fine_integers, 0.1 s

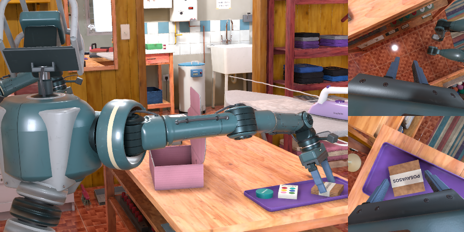R 489 -693 29, -9 -41 -91, -98 19 0, 95. L 498 229 183, 1 -25 -97, -100 -4 0, 35. Base. Camera -1110 -771 577, 92 33 -20, 34 -94 -3
48879,-69334,2922,17633,-21434,3869,9504,49829,22910,18280,21301,-20460,2777,3455,0,0,0

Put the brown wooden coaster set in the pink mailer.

48845,-69374,2302,17660,-21423,3871,9204,49827,22911,18277,21302,-20462,2776,3455,6,16,-1
